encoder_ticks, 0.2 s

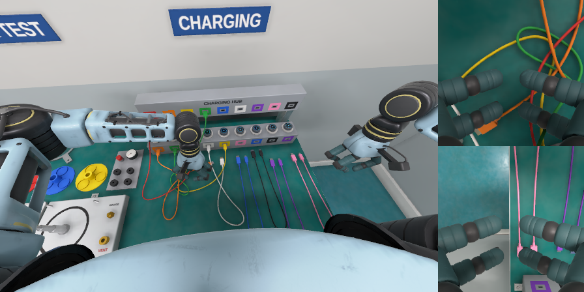R joints 88 106 -87 131 95 -100 -64, 269 -405 919, -20 0 -98, 0 100 0, 14, tips 19 -15 109, 19 15 109, -19 15 109, -19 -15 109. L joints 86 29 -104 112 94 -83 -25, 323 67 820, -24 8 -97, 32 95 0, 13, tips 19 15 109, 19 -15 109, -19 -15 109, -19 15 109. Torso joints 645. Base. Head -6 57. Camera 122 -9 1332, 53 -5 -84, -10 -100 0
3045,3249,1053,3538,3134,910,1315,14,19,-15,109,19,15,109,-19,15,109,-19,-15,109,3025,2373,865,3328,3114,1108,1759,13,19,15,109,19,-15,109,-19,-15,109,-19,15,109,645,0,0,2048,1984,2701

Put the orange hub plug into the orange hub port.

3045,3249,1053,3537,3134,910,1314,14,19,-15,109,19,15,109,-19,15,109,-19,-15,109,3007,2348,859,3275,3104,1118,1734,7,19,13,108,19,-12,108,-19,-13,107,-19,12,107,645,0,0,2048,1984,2701
